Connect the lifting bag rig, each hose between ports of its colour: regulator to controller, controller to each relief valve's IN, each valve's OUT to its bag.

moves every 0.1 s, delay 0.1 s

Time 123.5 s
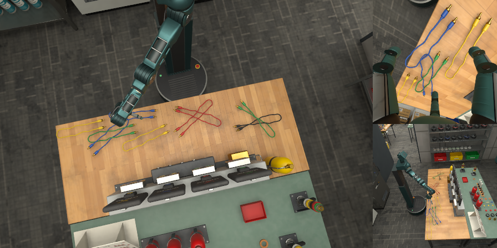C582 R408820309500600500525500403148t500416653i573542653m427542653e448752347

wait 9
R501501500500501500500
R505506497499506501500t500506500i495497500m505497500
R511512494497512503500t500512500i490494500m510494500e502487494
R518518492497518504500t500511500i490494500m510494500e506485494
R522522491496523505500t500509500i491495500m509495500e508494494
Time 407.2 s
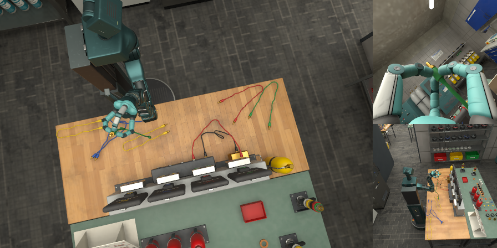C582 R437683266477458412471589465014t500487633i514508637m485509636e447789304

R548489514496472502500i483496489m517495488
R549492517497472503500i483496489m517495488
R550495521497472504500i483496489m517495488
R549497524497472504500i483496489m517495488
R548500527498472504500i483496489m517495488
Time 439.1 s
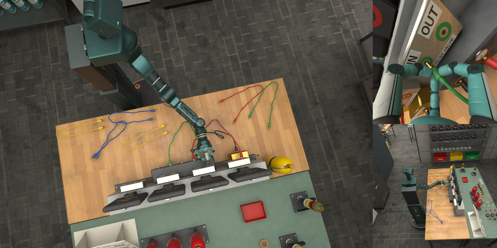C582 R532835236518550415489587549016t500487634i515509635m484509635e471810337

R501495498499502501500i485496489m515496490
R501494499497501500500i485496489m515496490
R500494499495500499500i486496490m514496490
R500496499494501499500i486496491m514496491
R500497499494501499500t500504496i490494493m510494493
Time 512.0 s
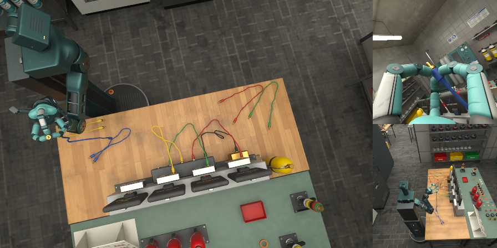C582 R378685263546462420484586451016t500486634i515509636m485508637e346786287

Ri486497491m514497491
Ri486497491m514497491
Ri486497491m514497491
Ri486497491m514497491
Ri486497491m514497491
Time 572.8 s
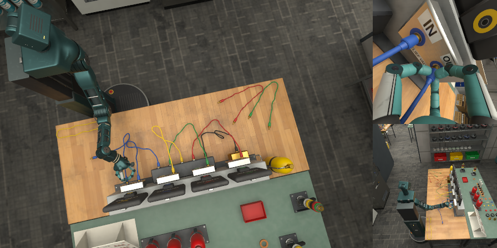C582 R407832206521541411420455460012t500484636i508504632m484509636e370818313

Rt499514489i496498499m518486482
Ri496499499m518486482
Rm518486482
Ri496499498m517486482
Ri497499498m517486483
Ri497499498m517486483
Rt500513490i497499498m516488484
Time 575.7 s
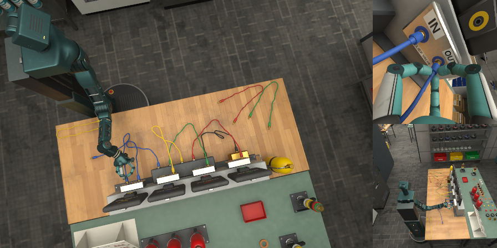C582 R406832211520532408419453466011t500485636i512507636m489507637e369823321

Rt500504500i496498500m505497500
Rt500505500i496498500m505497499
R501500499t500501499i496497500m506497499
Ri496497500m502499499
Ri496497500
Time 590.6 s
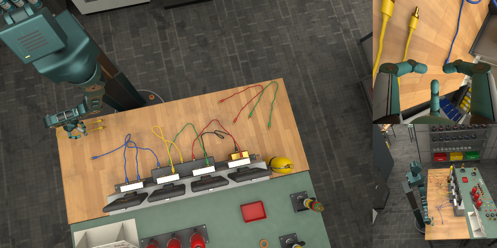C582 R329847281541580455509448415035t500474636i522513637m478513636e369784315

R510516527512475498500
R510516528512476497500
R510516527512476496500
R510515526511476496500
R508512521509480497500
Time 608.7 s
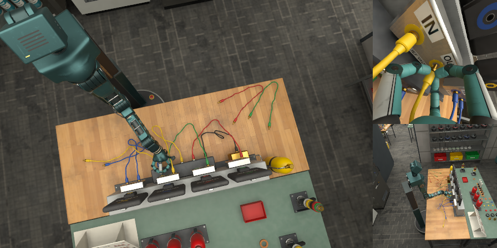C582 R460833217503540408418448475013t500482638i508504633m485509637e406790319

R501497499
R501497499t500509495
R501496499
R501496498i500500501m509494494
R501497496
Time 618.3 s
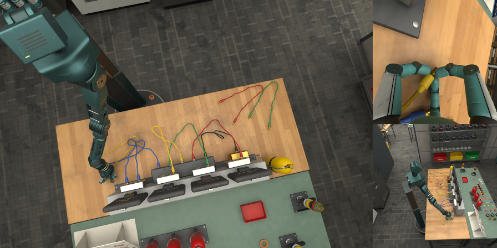C582 R362869206471580447405470508014t500482638i509505634m485509637e383778286

Rt500497500i503502501m498501500
R501500501t500494499i507504501m495503500
R503500505t500493499i510506502m493504500
R506500510t500496499
R507501512
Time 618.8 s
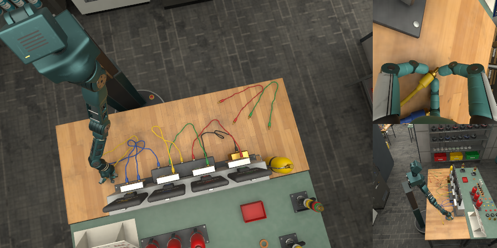C582 R362869206471580448405470508027t500476637i516509635m480511637e383779287

R507501512
R504501508i501501500m498501500
Rm498501500
hold
hold
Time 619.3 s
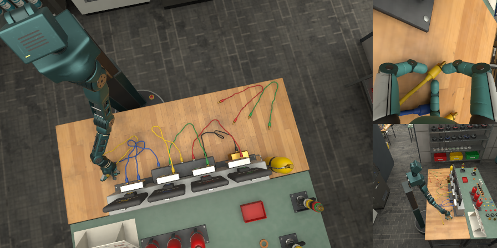C582 R364869211471580448405470508035t500474637i522513636m477513636e387783294

R499502498t500503500i498499500m501499500
R498502496t500509500i493496500m507496500
R498503496t500511500i491495500m510494500
R499503497t500503500i496498500m510494500
R500503499t500502500i496498500m504498500
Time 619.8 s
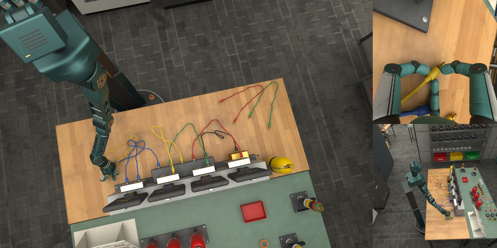C582 R364870210471580448405470508023t500482636i517510636m481511636e386782292

Rt500499499i498499499m501500499
R501503500t500502498i495497497m503498497
Rt500503497i494496496m504497496
R501499500
R501495500
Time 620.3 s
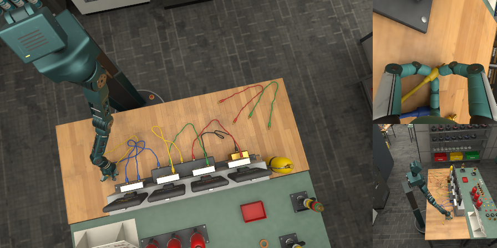C582 R364870210470580448405470508019t500482636i515508635m484509636e386782292

R500490500t500505497i495497498m507496496
R500486500t500504499i500499502m505497498
R500486500t500504498i501500502m505496497
R500488500i502500502m505496497
R500487500i501500501m505496496
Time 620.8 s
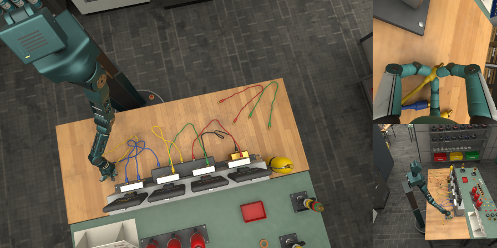C582 R364865210471580448405470508015t500483636i511506634m484509636e387784296

R500486500i501499501m505495496
R500491500i501499501m504495496
Ri501499501m504495496
R500499500i501499500m504495496
Ri501499500m504495496
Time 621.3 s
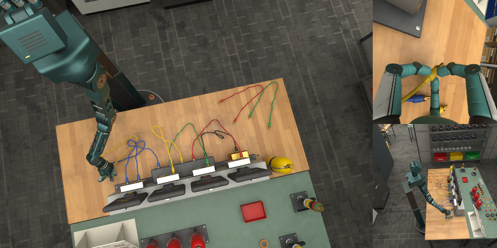C582 R364860210471580448405470508016t500483636i512507635m484509636e388785298

R498499501499501501500i500498499m505494495
R490496508496504503500t500505497i499498500m506493495
R480491517493508505500i499498500m506493495
R471484528490512508500i499498500m506493495
R465478537488515509500i499498500m506493495
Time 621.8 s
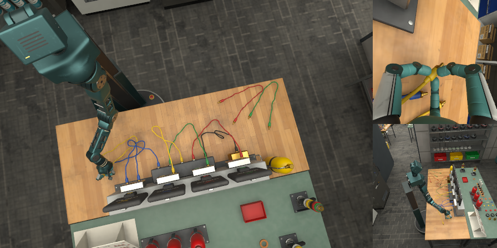C582 R359857213464576445407467515016t500483636i512507635m484509636e390787304

R463478542489515508500i499497499m506492494
R463481543492515507500t500506496i498497498m507492493
R462488543496514505500t500507495i497496497m508491492
R460494544498513503500i497496498m509490492
R460499545499512502500i498496499m509490492
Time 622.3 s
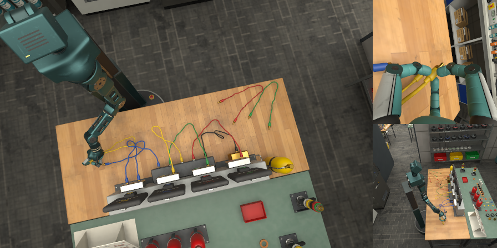C582 R339847235441561447420461545015t500483636i511506634m484509636e399791324

R461501546500511501500i499497500m509490492
R463502547501510499500i499497500m509490492
R462501547501510499500t500508495i499497500m509490491
R461500546501511500500i499497500m509490491
R462499544501511500500i499497500m509490491
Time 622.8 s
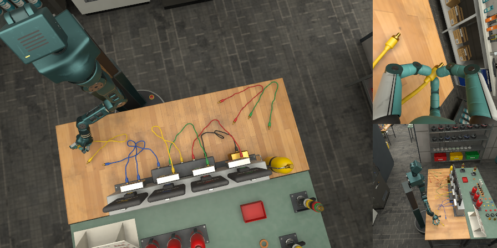C582 R317847261431560459430461560015t500483636i511506634m484509636e400791327

R469498536501509500500i500497500m509489491
R478497526500506500500t500507495i500497500m509489491
R489498513500503500500t500506496i501498501m508491493
R497500504t500505496i502499501m506492494
R500500500501501500500t500506496i502499502m506492494
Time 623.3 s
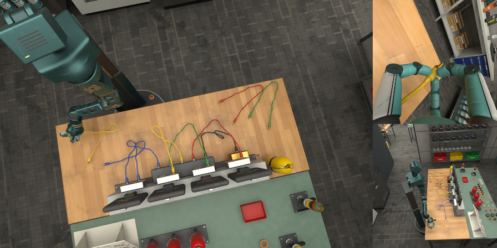C582 R302846278427560469439461569015t500483636i511506635m484509636e396791325

Ri502499501m506492494
Ri502498501m507493494
Ri501498501m507492494
R503491496499498502500t500507495i499497499m508491492
R506478490498495504500i499496499m509491492
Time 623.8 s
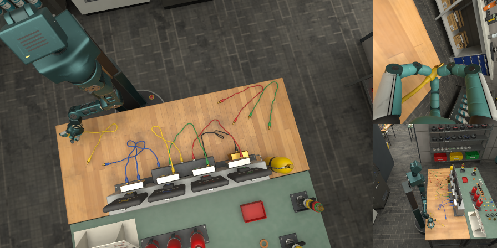C582 R302846278426560470439460569015t500483636i512507636m484509636e396791325

R512465483496492506500i499496499m509491492
R518454478495489507500i499496499m509491492
R523450476495487508500t500508495i499496499m509490492
R527451475496486508500t500509494i498495498m510489490
R531454474496485507500t500510493i496494497m511489489
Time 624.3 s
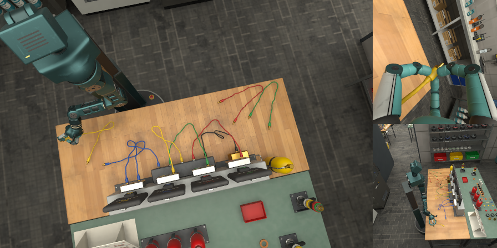C582 R310825268426549454433458561015t500483636i512507635m484509636e403791327

R533456473495484507500i495494496m512488488
R536460471495483506500i496494496m512488488
R540465470496482505500i498495499m512488488
R543470470496482503500i500496501m512487488
R545473470496481502500i501497502m512487488
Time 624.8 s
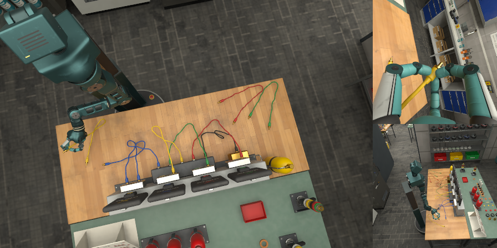C582 R330802253439537430423453543013t500483636i509505633m484509636e408790330

R547477470496480502500i501497501m512487487
R549480471497480502500i500497500m512487487
R551484472497480501500i500496500m512487487
R552487473498479500500i500496500m512487488
R553491473499479500500i500496500m512487488
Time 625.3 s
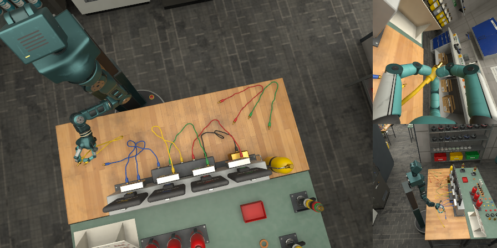C582 R357790236467530411414452516014t500483636i510506635m484509636e406790332

R553496472500480500500i500496500m512487487
R552505470502482499500i500496500m512487487
R550513468504484499500i501496500m512487488
R548521468507486499500i501496500m512487488
R546526468509487499500i501496500m512487487
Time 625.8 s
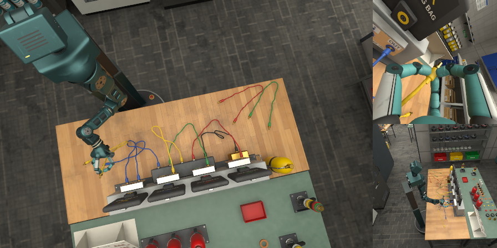C582 R387790221499532405413453485014t500483636i510506635m484509636e400791326

R546529469509489500500i500496500m512487487
R546530471509490501500i500496500m512487488
R540527477509492502500i501496500m512487488
R530520484507494502500i501496500m512487488
R518512491504497501500i501495500m512487488
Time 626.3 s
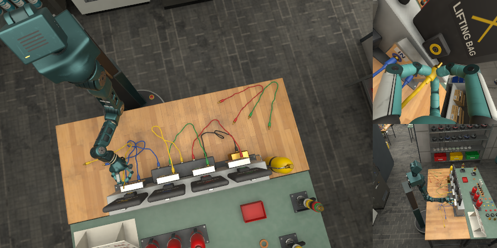C582 R412805206517546413419456461014t500483636i510506635m484509636e398789311

Rt499510492i500495499m512487488
Rt499508494i501496500m510489490
Rt500506495i502497500m508490492
Rt500507495i502497500m508490492
Rt500508494i502497500m508490492
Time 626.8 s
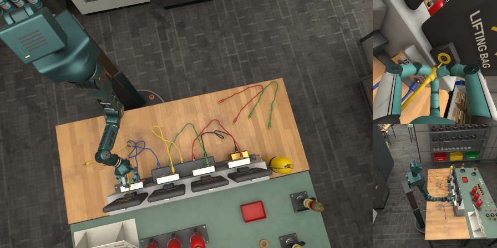C582 R417808204519549415421457457015t500483636i511506635m484509636e399789308

Ri501497500m508491492
Ri501497500m508491492
Ri501496500m508491492
Ri501496500m508491492
Ri501496500m508491492
Ri501496500m508491492
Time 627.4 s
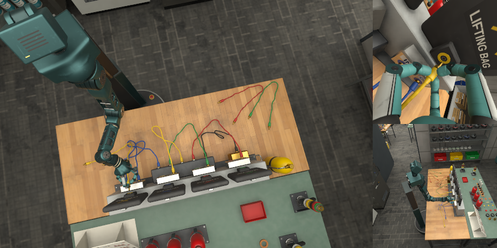C582 R417808203519549415421457457015t500483636i512507635m484509636e399789308

R502500496i501496500m508491492
R503500492i501496500m508491492
R503500492i501496500m508491492
R502500494i501496500m508491493
R501500495i501496500m508491493
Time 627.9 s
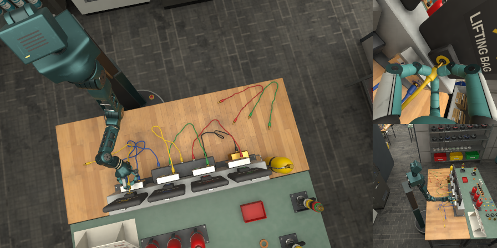C582 R418808201519550415421457457015t500483636i512507635m484509636e399788306

R501499496i501496500m508491493
R501498497500499500500i501496500m508491493
R500497498i501496500m508491493
R500495498498500499500i501496500m508491493
R501494498495500499500t500509494i499495498m510490491
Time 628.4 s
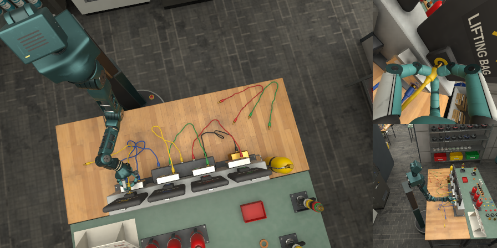C582 R418807199519549415421457457015t500483635i511507636m484509636e399788304

R501496498493500499500i491495492m512489490
R500498498493500499500t500510494i490494491m513488489
R500499498i495497496m512488489
Ri498499499m512487488
R501499498499500500500i499499501m512487488
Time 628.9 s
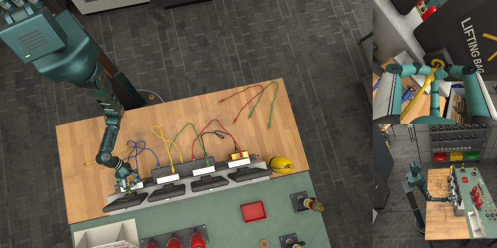C582 R418806199520542411420454461012t500483636i506504630m484509636e399788307

Rt500511492i500499501m512487488
Ri499499501m512487488
Rm512487488
Rt500510493i499499500m511487489
Ri499499500m511487489
R500499499t500515489i494496496m517484483
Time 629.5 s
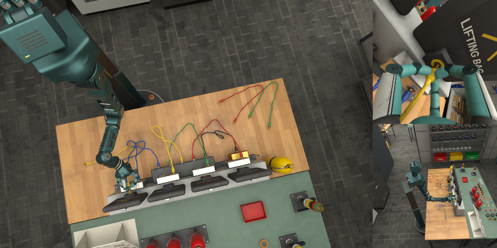C582 R418806198520541411420454461012t500483636i507504632m484509636e399788307

R500498500t499516488i492495495m519484481
R501498499m519483480
R501499498i493495495m519483481
R501499496t499514489i494495496m517484482
R501499494i494496496m517484483
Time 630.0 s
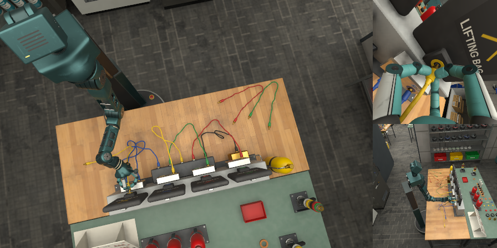C582 R418806198520541411420454461012t500483636i507504632m484509636e399788307

R502499493i495496497m516484483
R502499492i495496497m517484482
Ri495496498m517484483
Ri495496497m516484483
R501500497i496496498m517484483
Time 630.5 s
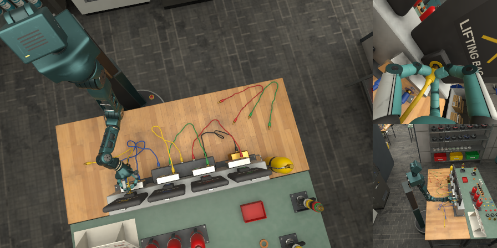C582 R419806197520541411420454461012t500483636i507504632m484509636e399788305

Ri496496498m516484483
Ri496496498m516484483
Ri496496498m516484483
Ri496497498m515484484
Ri497497498m515484484
Rt499513490i497497498m515484484
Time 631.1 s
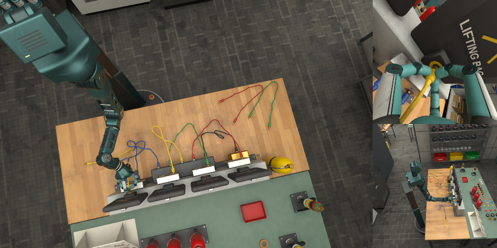C582 R419806197520541411420454461012t500483636i508504633m484509636e399788305

Rt500508494i498498498m511491491
R500500500t500501499i499500500m502498499
R500500501t500499500i501500500m499500500
Rt500498500i501501500m499501500
R500500503t500498500i503501500m498501500
R499501507497500499500t500497500i503502500m498501500
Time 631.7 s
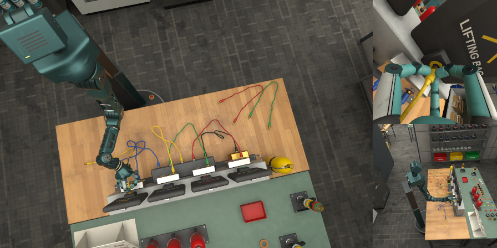C582 R419806197520541411420454461015t500482636i508505633m483510636e399788306

R498502511495500499500t500494500i509505501m494503500
R497502513494500499500t500495500i510506502
R497501511495500499500m497502500
R498501506i505503502m500500501
Rm502499500
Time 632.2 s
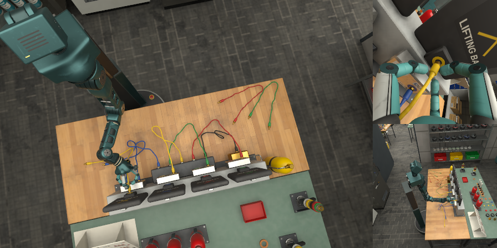C582 R418806202521533408419453465030t500476636i518510635m478513636e399790313

hold
Rt500500501
Rt500505501i497498501m504498500
Rm504498500
Rt500505500i496498500m504498500
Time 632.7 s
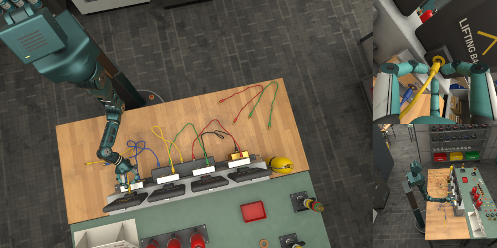C582 R417806202521533408419453465030t500476637i520511636m480512636e399790314

Rt500504500i495497500m504498500
Rt500504500m504498500
Rt500504500i496497500m504498500
Rt500504500i495497500m504498500
Rt500504500i495497500m504498500
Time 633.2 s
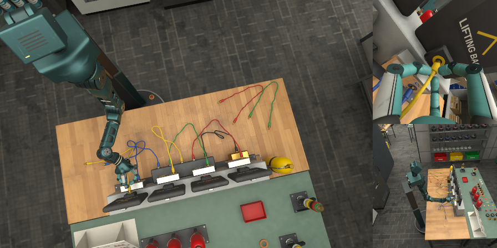C582 R417806202521533408419453465015t500484637i514508637m486508636e399790314

Rt500505500i495497500m504498500
Rt500505500i495497500m501500500
Rt500500499i495497499m500500499
Rt500504497i496498497m505497497
Rt500515488i483490484m519489484
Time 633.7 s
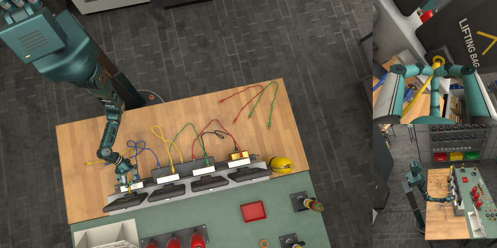C582 R417806202521533408419453465007t500487638i507504637m487507637e399790314

Rt500522482i476486473m527485473
R500500499i481489479m527485474
R501500496t500520483i483490482
R502500493t500523480i481489478m529483469
R502501489t500525477i479488475m531482465
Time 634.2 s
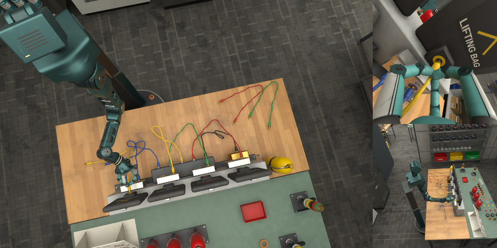C582 R417806202521534408419453465003t500488638i502501632m487507638e399790314

R503501486t500527474i477487470m533481460
R504501483t500528473i476486469m534481458
R504502481
hold
R504502481
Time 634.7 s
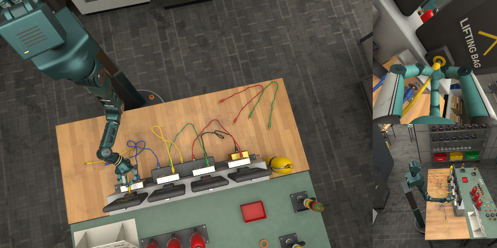C582 R418806202521534408419453464002t500488637i501501631m487508638e399789312

hold
hold
R500500489
R498499496
R499499497i479488474
R500498496
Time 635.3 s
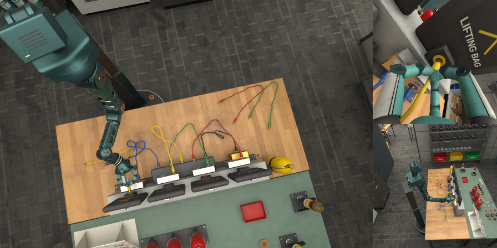C582 R417807202521534408419453464002t500488637i498499629m488507637e399790313

R500498493
R501499488
R502500484
R503500481
R503500481
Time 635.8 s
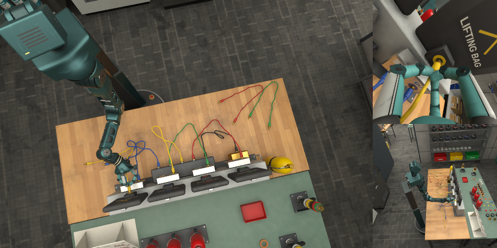C582 R417807202521534408419453464002t500488637i498499629m488507637e399789312

hold
hold
R501496490
R500494497
R501495498
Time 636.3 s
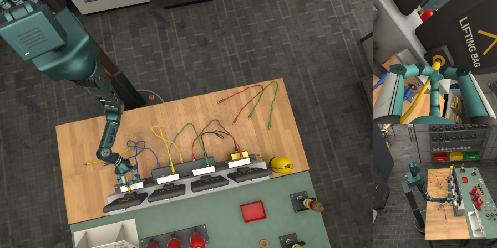C582 R417806202521535408419453464002t500488638i498499629m488507638e399789312

R501495496
R502495492
R503496488
R504497483
R504499480t500529471i479488474m533481458
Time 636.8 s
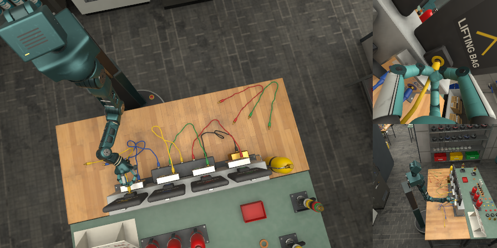C582 R417806202521535408419453464002t500488638i498499629m488507637e399789312

R504499480
Rt500528472i480488476m533481459
hold
hold
R501499492499500500500
R500500499500500500500
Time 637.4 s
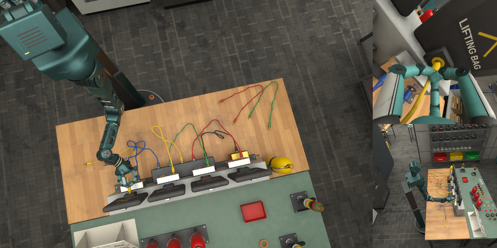C582 R418806201521535409419453464002t500488637i497498628m488507637e399789310

R500500501
R500501501
Rt500529471i479488474m533481457
R501500500
R501500500500499500500t500528472i480488476m533481459
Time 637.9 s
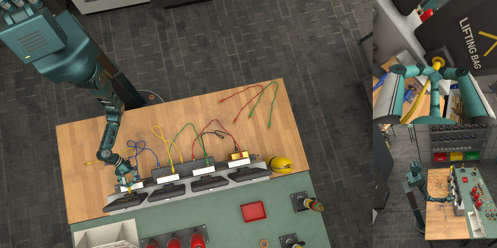C582 R418806201521535409419453464002t500488638i497498629m489506638e399789312

Rt500526476i483490480m530482465
Rt500527475i482489479m531482463
Rt500529471i480488474m533481458
Ri479488473m533481456
Rt500521478i488493484m526485469
Rt500503492i508504500m507496488
Rt500488497i523513506m491505497
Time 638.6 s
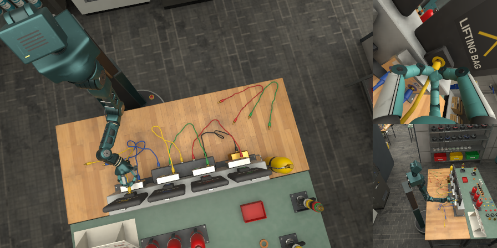C582 R418806201521535409420454463002t500489639i497498630m489506639e399789312

Rt500484499i526515507m488507498
Rt500485502i525515508m486508501
Rt500494500i511506503m493504501
Ri502501501
Rt500501499i498499500
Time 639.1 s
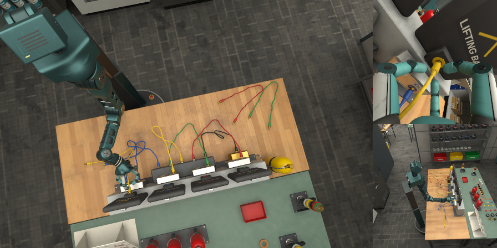C582 R418806201522535409420453463038t500473637i525514637m477513636e399789312

Rt500501500m501499500
hold
hold
R500499501
R499495506
